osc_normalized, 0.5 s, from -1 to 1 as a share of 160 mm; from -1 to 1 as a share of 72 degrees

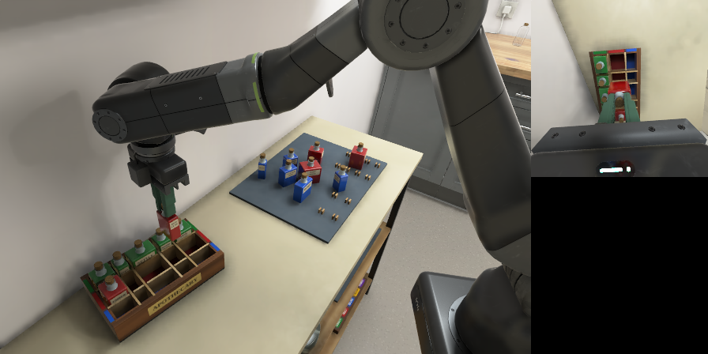R 675 -72 194, 0 0 -100, -82 58 0, 14. Base. Camera 432 375 638, 10 -79 -61, -99 -16 4

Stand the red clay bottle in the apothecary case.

[0.321, 0.421, -0.177, -0.001, 0.001, -0.009, 1.00, 0.000, 0.000, 0.000]
